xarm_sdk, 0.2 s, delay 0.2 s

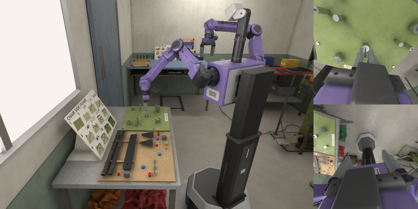R 357 -37 464, 0 0 -100, 0 -100 0, 94. L 424 460 85, 0 0 -100, 95 -31 0, 18. Base. Camera -743 992 702, 80 -43 -41, -47 -88 1
right.set_servo_cartesian([356.6, -37.5, 463.7, -180.0, 0.0, 0.0])
right.set_gripper_position(850)
left.set_servo_cartesian([424.1, 459.9, 85.0, -179.8, -0.1, 71.8])
left.set_gripper_position(160)
base.move(0.0, 0.0, 0.0)

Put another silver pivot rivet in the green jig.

right.set_servo_cartesian([356.6, -37.4, 463.6, -180.0, 0.0, 0.0])
left.set_servo_cartesian([375.7, 478.6, 117.0, -179.8, -0.1, 71.8])
left.set_gripper_position(187)
